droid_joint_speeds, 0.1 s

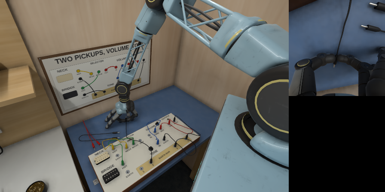R joints 32 70 18 98 -54 20 -22, 663 -193 1, 1 0 -100, 66 75 1, 3, tips 0 -16 156, 30 122 159, 0 11 158, -30 121 160. Torso joints 778. Base. Camera 182 341 724, 44 -68 -59, -84 -55 2

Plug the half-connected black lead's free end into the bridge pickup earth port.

[0.01, -0.01, 0.01, 0.01, 0.00, 0.01, -0.01, 1.00, 0.000, -0.010, 0.015, 0.000, -0.023, 0.015, 0.000, 0.025, 0.028, 0.000, -0.018, 0.010, 0.001, 0.000, 0.000, 0.00]
